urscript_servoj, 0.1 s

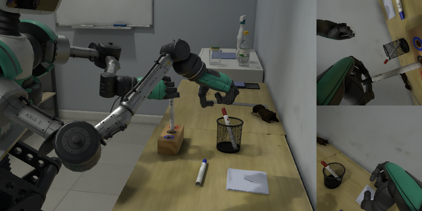R joints 70 21 -36 92 33 -81 42, 673 -71 946, 15 26 -95, 99 1 16, 15, tips 18 26 106, 18 68 107, 6 44 74, -10 40 66, -22 39 60. L joints 91 38 -95 126 -9 -96 19, 560 107 933, 70 68 -23, -71 69 -13, 1, tips 14 -34 106, 19 -56 108, 6 -45 63, -11 -43 56, -22 -42 51. Torso joints 161. Base. Camera 473 -1024 1259, 3 95 -31, 100 -3 0
servoj([1.2245, 0.3674, -0.6251, 1.6042, 0.5753, -1.4119, 0.7248]) # right
rq_move(216) # right
set_thumb([0.018, 0.026, 0.106]) # right
set_index([0.018, 0.068, 0.107]) # right
set_middle([0.006, 0.044, 0.074]) # right
set_ring([-0.010, 0.040, 0.066]) # right
set_little([-0.022, 0.039, 0.060]) # right
servoj([1.5876, 0.6614, -1.6627, 2.2025, -0.1589, -1.6791, 0.3373]) # left
rq_move(251) # left
set_thumb([0.014, -0.034, 0.106]) # left
set_index([0.019, -0.056, 0.108]) # left
set_middle([0.006, -0.045, 0.063]) # left
set_ring([-0.011, -0.043, 0.056]) # left
set_little([-0.022, -0.042, 0.051]) # left
set_torso([0.161])
set_base([0.000, 0.000, 0.0000])

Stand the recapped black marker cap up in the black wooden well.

rq_move(217) # right
set_ring([-0.010, 0.040, 0.065]) # right
set_little([-0.021, 0.039, 0.060]) # right
servoj([1.5869, 0.6572, -1.6626, 2.2001, -0.1593, -1.6813, 0.3370]) # left
rq_move(255) # left
set_thumb([0.016, -0.040, 0.103]) # left
set_index([0.021, -0.048, 0.103]) # left
set_ring([-0.010, -0.043, 0.057]) # left
set_little([-0.021, -0.042, 0.051]) # left
